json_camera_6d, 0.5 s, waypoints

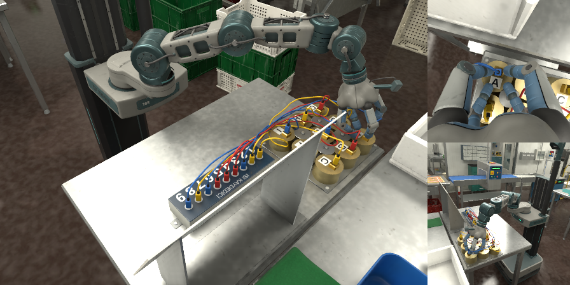R 431 -39 940, 35 81 47, -93 37 5, 35, tips 0 -27 158, 26 0 158, 0 27 158, -31 0 159. Base. Camera 717, -1 -71 -71
{"arm": {"position": [0.431, -0.039, 0.940], "rotation": [0.134, 0.457, -0.879, -0.926, 0.373, 0.052], "gripper": 0.035, "thumb": [0.000, -0.027, 0.158], "index": [0.026, 0.000, 0.158], "middle": [0.000, 0.027, 0.158], "ring": [-0.031, 0.000, 0.159]}, "base": [0.000, 0.000, 0.000]}

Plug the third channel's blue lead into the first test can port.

{"arm": {"position": [0.426, -0.068, 0.914], "rotation": [0.134, 0.457, -0.879, -0.927, 0.372, 0.052], "gripper": 0.032, "thumb": [0.000, -0.025, 0.158], "index": [0.025, 0.000, 0.158], "middle": [0.000, 0.025, 0.157], "ring": [-0.026, 0.000, 0.157]}, "base": [0.000, 0.000, 0.000]}
